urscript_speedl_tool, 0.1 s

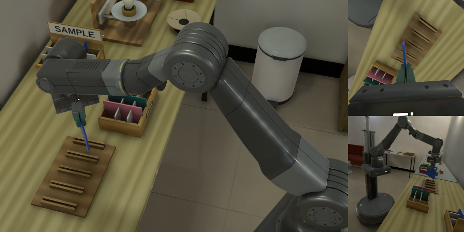R -246 937 815, 0 100 0, -93 0 -36, 3. Base. Camera 1119, 0 75 67, 100 -1 0

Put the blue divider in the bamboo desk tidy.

speedl(in_tool([-0.147, -0.112, 0.005, -0.01, 0.01, 1.49]), a=5)
rq_move(255)
set_base([0.000, 0.000, 0.00])
